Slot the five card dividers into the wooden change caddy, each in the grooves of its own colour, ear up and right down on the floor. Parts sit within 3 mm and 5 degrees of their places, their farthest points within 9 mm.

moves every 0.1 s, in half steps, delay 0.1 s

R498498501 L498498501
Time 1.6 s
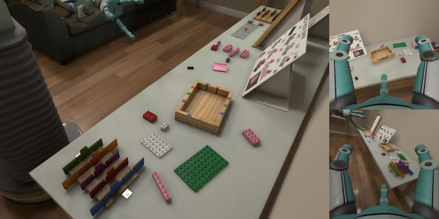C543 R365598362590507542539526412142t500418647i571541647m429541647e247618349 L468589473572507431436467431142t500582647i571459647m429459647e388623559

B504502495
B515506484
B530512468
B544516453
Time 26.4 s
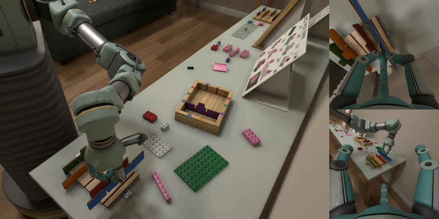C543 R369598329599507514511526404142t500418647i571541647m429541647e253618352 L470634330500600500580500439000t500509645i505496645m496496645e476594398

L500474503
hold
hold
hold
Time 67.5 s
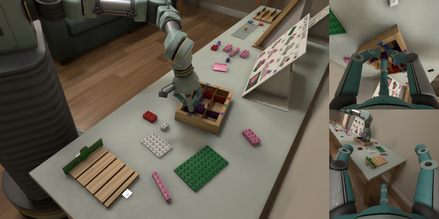C543 R369598330599507514511526404142t500418647i571541647m429541647e253618352 L525638403528596503415523547018t500517647i515491647m486492647e496577470

L405500455461512491500
L394502446470510495500
L387500442480510502500
L383502438490510507500
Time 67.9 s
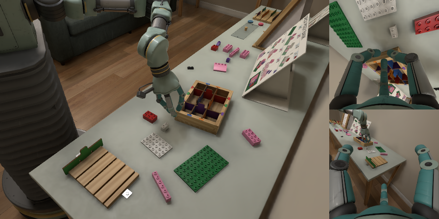C543 R369598330599507514511526404142t500418647i571541647m429541647e253618352 L508639394531594483419535547018t500517647i515491647m486492647e495577474

L383500438497510511500
L381500436501508516500
L380498438504508518500
L381496436508508523500
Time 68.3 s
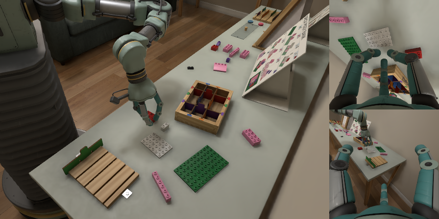C543 R369598330599507514511526404142t500418647i571541647m429541647e253618352 L488639383522596481419529551018t500517647i515491647m486492647e496583461

L381496436512508524500
L384496436513510529500
L384496436512510533500
L386496438506510536500
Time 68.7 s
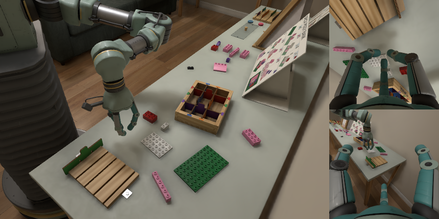C543 R369598329599507514511526404142t500418647i571541647m429541647e253618352 L467639372506599487419513557018t500517647i515491647m486492647e496587442

L387496439498510532500
L395500445492508527500
L408504452490506518500
L430514464e479538454
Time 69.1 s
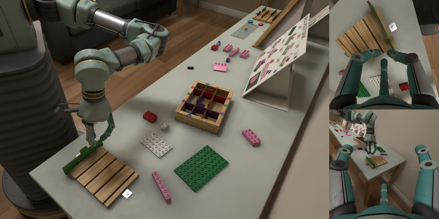C543 R369598330599507514511526404142t500418647i571541647m429541647e253618352 L449639362489598485421500561018t500517647i515491647m486492647e492591429

L454526478e480538467
L473532489499500501500
L489532497
L496524501
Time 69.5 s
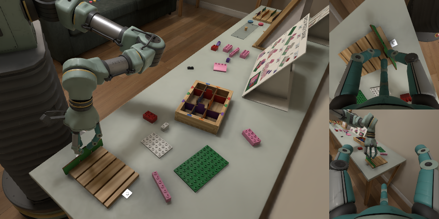C543 R369598329599507514511526404142t500418647i571541647m429541647e253618352 L442644358487598484421500561018t500517647i515491647m486492647e490596425

hold
hold
hold
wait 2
L501498501
